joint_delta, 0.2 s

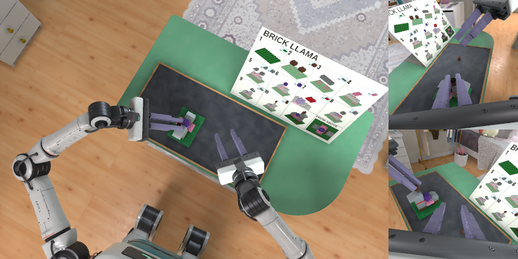R joints 96 37 -67 100 -102 68 26, 587 -42 965, 60 50 -62, 64 -77 0, 41. L joints 94 52 -71 92 -63 62 -26, 564 116 944, 34 -75 -58, -91 -41 0, 14. Torso joints 136. Camera 418 -13 1877, 16 8 -98, 40 -92 -1

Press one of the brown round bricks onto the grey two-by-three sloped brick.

L493502499504498495497486
